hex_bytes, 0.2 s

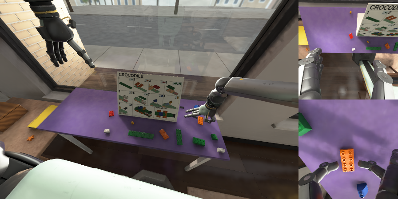R 355 602 362, 0 100 -1, -91 0 41, 43, tips 0 -31 129, 23 103 129, 0 30 130, -23 103 129. L -311 201 397, 0 100 0, 98 0 -21, 126, tips 0 76 145, 23 -74 147, 0 -74 147, -23 -74 147. Base. Camera 610, 0 74 68, 100 0 0

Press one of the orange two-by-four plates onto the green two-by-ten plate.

8017FE81F800800800A7F800800800800800800800800800800800800800800800800800800000800800800800800800800800800800800800800800800
